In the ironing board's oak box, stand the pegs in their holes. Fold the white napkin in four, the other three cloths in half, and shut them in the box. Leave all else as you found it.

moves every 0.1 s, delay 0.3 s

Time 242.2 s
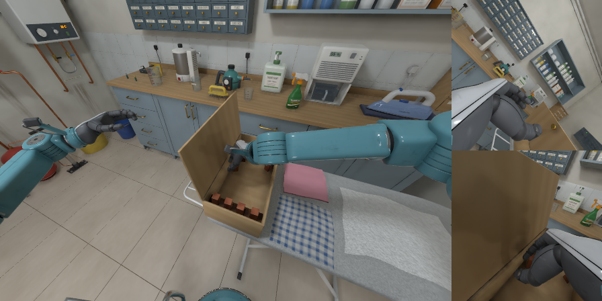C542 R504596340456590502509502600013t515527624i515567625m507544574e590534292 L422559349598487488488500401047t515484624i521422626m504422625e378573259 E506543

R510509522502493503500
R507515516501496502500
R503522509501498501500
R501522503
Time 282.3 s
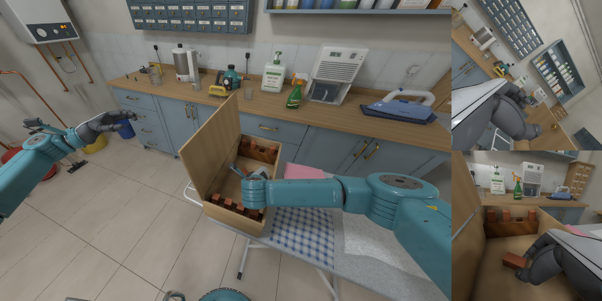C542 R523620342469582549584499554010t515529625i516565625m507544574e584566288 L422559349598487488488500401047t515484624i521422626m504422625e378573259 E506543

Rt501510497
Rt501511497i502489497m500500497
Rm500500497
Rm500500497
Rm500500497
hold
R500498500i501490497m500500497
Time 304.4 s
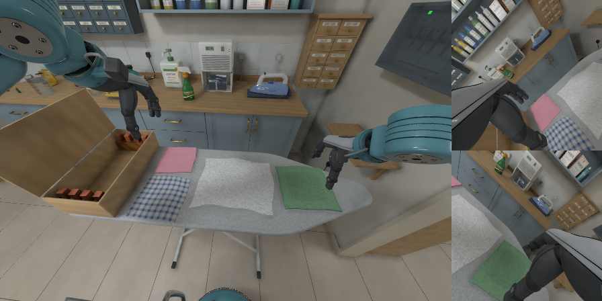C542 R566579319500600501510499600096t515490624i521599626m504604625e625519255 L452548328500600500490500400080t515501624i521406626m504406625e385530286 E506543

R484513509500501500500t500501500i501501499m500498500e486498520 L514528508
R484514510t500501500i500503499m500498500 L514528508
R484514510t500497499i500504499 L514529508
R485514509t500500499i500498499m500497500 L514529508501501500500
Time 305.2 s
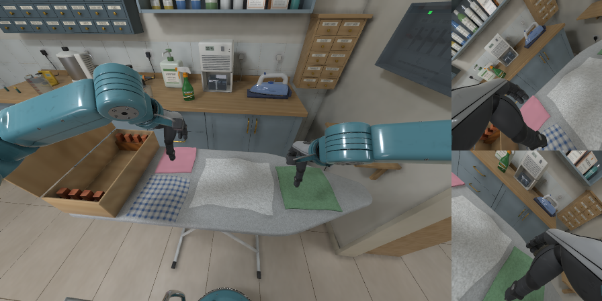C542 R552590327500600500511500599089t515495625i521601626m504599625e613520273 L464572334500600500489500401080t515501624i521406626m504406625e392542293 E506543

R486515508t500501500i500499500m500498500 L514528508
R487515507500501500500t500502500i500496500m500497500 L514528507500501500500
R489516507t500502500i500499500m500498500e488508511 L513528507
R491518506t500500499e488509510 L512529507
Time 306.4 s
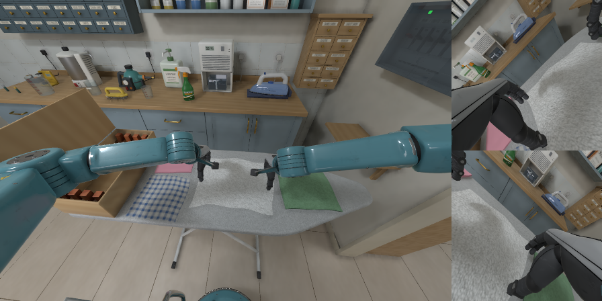C542 R538613336500600500513500599078t515501625i521595626m504594625e596534288 L479611343500600500487500401080t515501624i521406626m504406625e405561297 E506543

L501506500
R499501500
hold
hold
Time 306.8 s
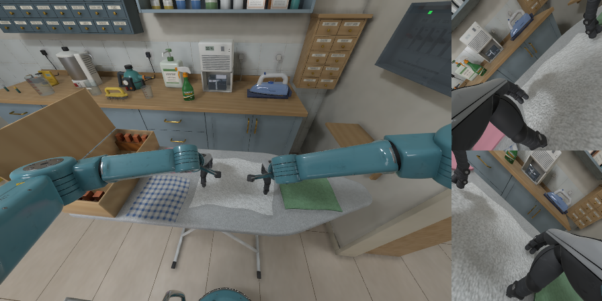C542 R537619337500600500513500599079t515500625i521594626m504594625e595537289 L480619344500600500487500401080t515501624i521406626m504406625e407565296 E506543

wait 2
R500502500 L500502501
R500505500 L500505501
R500506500 L500506500e501499501
R500505500 L500505500
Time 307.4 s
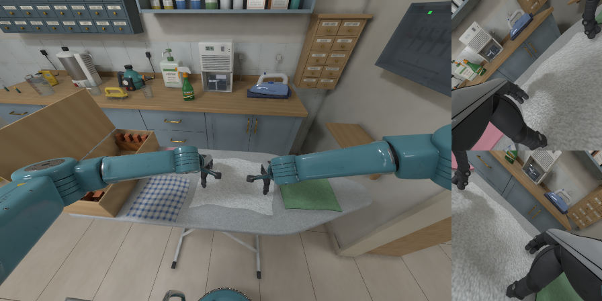C542 R537619337500600500513500599079t515500625i521594626m504594625e595537289 L480619344500600500487500401080t515501624i521406626m504406625e407565296 E506543

R500505500 L500504500
R500504500 L500504499
R500503500 L500503500
R500502500 L500502500
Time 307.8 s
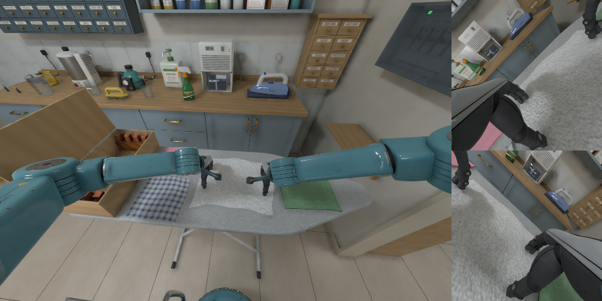C542 R537622337500600500513500599079t515500625i521594626m504594625e594539289 L480622344500600500487500401080t515501624i521406626m504406625e407565296 E506543

hold
hold
Ri500501500m500499500 Lt500497500m500501500
Rt500506500i500497500m500498500 Lt500491501i500504500m500503500
Rt500501500i500499500 Lt500497500i500501500m500501500
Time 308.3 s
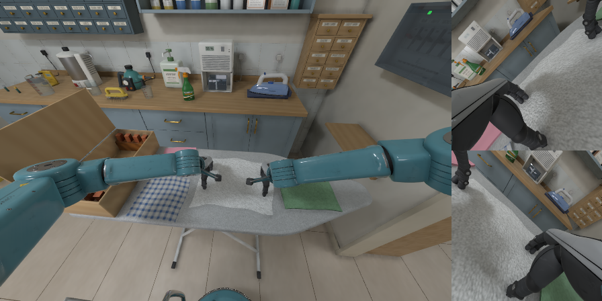C542 R537622337500600500513500599079t515500625i521594626m504594625e594540290 L480622344500600500487500401080t515501624i521406626m504406625e407565296 E506543

Rt500504500i500498500m500497500 Lt500501500i500501500
Rt500511500i500493500m500494500 Lm500502501
Rt500517500i500490500m500492500
Rt501519499i500488500m500491500 Lt500499500m500501501
Rt501514499m500492500 Lt500491500i500504500m500503500
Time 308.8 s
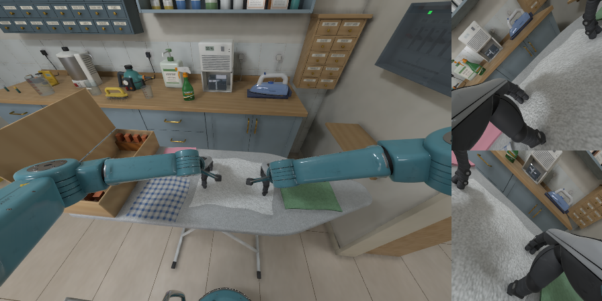C542 R537622337500600500513500599073t515504625i521591626m504593625e594539290 L480622344500600500487500401076t515498624i521408626m504406625e407565296 E506543

Rt500508499i500494499m500493500 Lt501483500i499509501m500506500
Ri500494499m500493500 Lt500499500i500499500m500501500
Rm500494500 L500502499t500506500i500498500m500503500
Rt500499500m500495500 Li500499499m500504500
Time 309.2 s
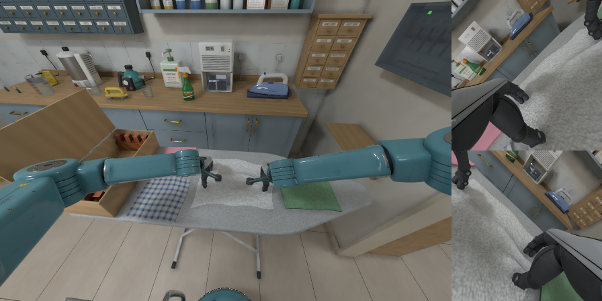C542 R537622337500600500513500599047t516521624i521582626m504583625e594539290 L480622344500600501487501401070t515493625i521410626m504407625e407565296 E506543

Rt500495500i500502500m500499500 Lt500501499i500498499m500501500
Rt499489501i500508501m500506501 Lt500491500i500502500m500503500
Rt499485501i500511501m500510501 Lt501482499i500507501m500505500
Rt500486500i500510500m500511500 Lt501481499i500510501m500507500
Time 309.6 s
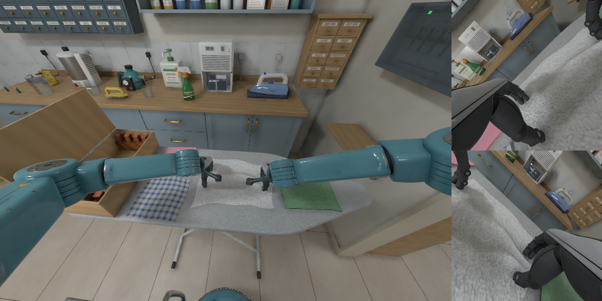C542 R537622337500600500513500599041t516521624i521577625m504578625e594539290 L480622344500600501487501401071t515495625i521411625m504409625e407565296 E506543

Rt500489500i501508500m500510500 Lt501489499i500506500
Rt500496500i501506500 Li500506499m500505500
Rt500499500i501504499m499506500 Lt499518501i500497499m500497500
Ri501504499 Li500494499
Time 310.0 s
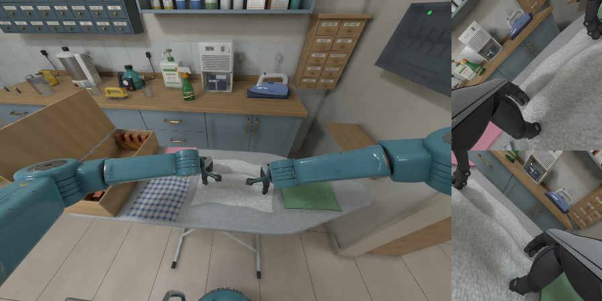C542 R537622337500600500513500599067t515505624i521588626m504587625e594539290 L480622344500600501487501401047t516477624i521415626m504415625e407565296 E506543

Rt500507500i500497500m500498500 Lt499516500i500492499m500495500
Rt501514500i499491501m500494500 Lt499511499i500497500
R500500500t501520499i499486500m500491500 L500500500t500508499i500500501
Rt501518499i499488500m500491500 Lt500502500m500497501
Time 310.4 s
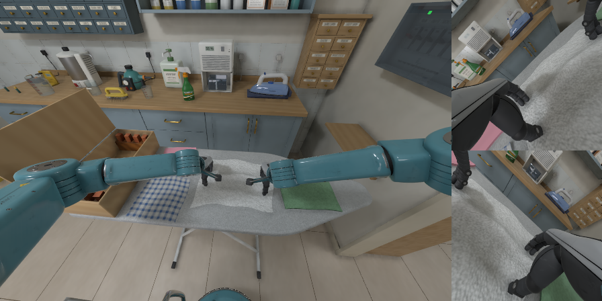C542 R537622337500600500513500599072t515504624i522592625m504590625e594540290 L480622344500600500487500401061t515489625i521412625m504413625e407565296 E506543

Rt501516498i500488499m500491500 Lt500499500i500501500
Rt500513497i500488498m500489499 Lt500497501
Rt500511497i500488498m500489499
Ri500492499m500491499
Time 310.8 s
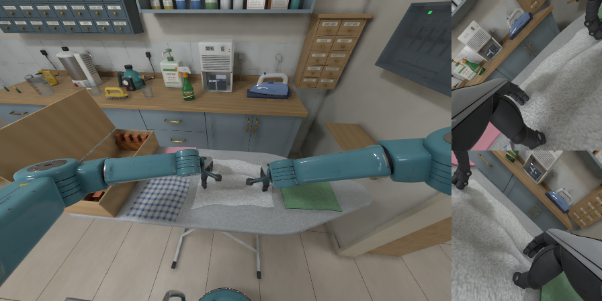C542 R537622336500600500513500599042t516523624i521578625m504581625e594539290 L480622344500600500487500401071t515497624i521411626m504411625e407565296 E506543

Rt500501500i500498500m500495500 Lm501499500
Rt499497502
Rt499496502i500501501m500499501 Lt500501499i500501500m501500500
R500500501t500496502i500501501 L500501500t501500500i500502500m500501500
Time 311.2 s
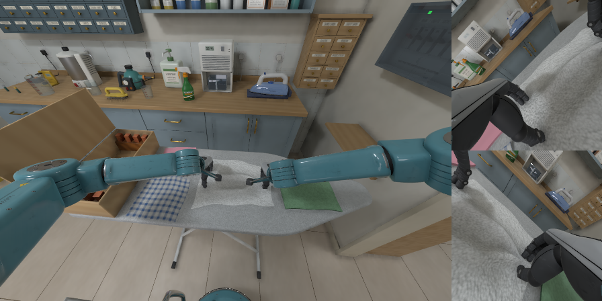C542 R537622336500600500513500599017t516535621i521566624m504569624e594539290 L480622344500600500487500401069t515495625i521411625m504411625e407565296 E506543

R501501501t500494501i500502501m500501501 L500502500t500494500i500506500m500503500
Rt500493502i500504501m500503501 Lt500497500i500503500
Rt500493501m500504501 L500502500t500496500i500503500m500502500
Rt499494501i501504501 Lt500489500i500507500m500506500
Rt499494500m500503500 Lt501481498i500512499m500508499
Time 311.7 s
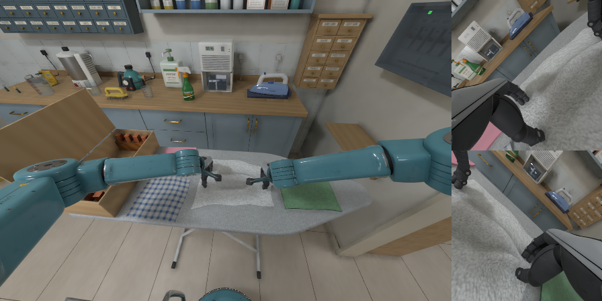C542 R537622337500600500513500599024t516529623i521567625m504567625e594540290 L480622344500600500487500401064t515492625i521415625m505412625e407565296 E506543

Lt501480497i500513499m500509499
Rt500496500i500502500m500502500 Lt501483497i500511499m500510499
Rm500500501 Lt500492499
Rt500499501m500499500 Lt500502501i500501500m500503501
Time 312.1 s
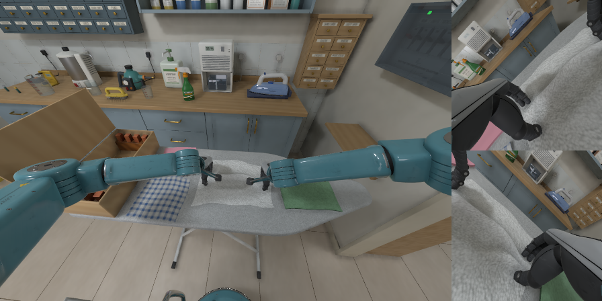C542 R537622337500600500513500599034t515522624i521570626m504571625e594539290 L480622344500600500487500401039t516477623i521426625m505419624e407565296 E506543

Rt500498501 Lt499511502i500493501m499498501
Rt500505499i500496499m500499499 Lt499515502i500490501m499496501
R500502500t501511498i500492499m500497499 Li500490501m500495501
Rt501512497i500492498m500497499 Lt500508501i500491501m500495501
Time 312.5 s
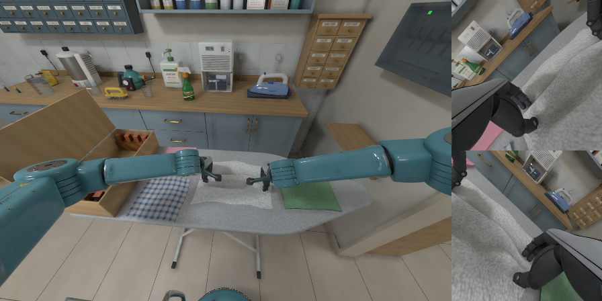C542 R537622337500600500513500599036t515521625i521572625m504571625e595539290 L480622344500600500487500401032t516474623i521429625m505425624e407566296 E506543

Rt501509498i500495499 Lt500505500
Rt500503500m500498500 Lt500504500i500495500
Rt500497501i500501501m500500501
Rm500500501 Lt500500499
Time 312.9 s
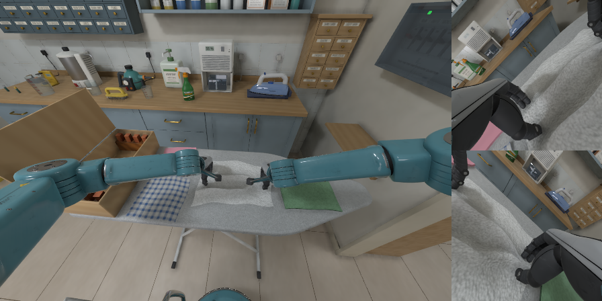C542 R537623337500600500513500599020t516531622i521564624m504568624e594540290 L480622344500600500487500401050t515485625i521421626m504421625e407565296 E506543

Lt500496500i500503500m500501500
Rt500498501 Lt500493500i500504500
Rt500498501 Lt501486498i500509499m500504499
Ri500501501 Lt501480496i500514498m500507499
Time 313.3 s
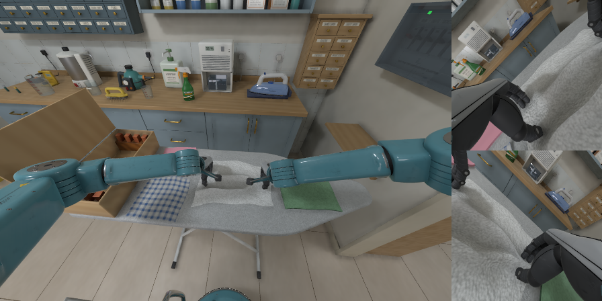C542 R537623337500600500513500599022t516529623i521564625m504568625e594540290 L480622344500600500487500401052t515486624i521419625m504421625e407566296 E506543

Rm500499500 Lt501482496i500514498m500508499
Lt501488498i500511499m500507500
Lt501493499i500507499m500506499
Lt499514504i500494502m500499502
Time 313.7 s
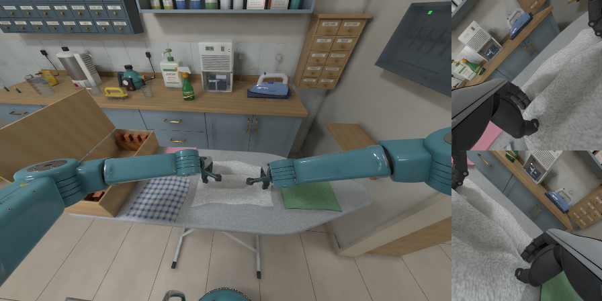C542 R537622337500600500513500599022t516529624i521564625m504567625e594539290 L480622344500600500487500401028t516470622i521428624m504426624e407566296 E506543

Ri500501500 Lt499513504i500495502m500499502
Rt500498500i500502500m500501500 Lt499511503
Rt500497500i500504500m500502500 Lt499504501i500496501
Ri500504500m500503500
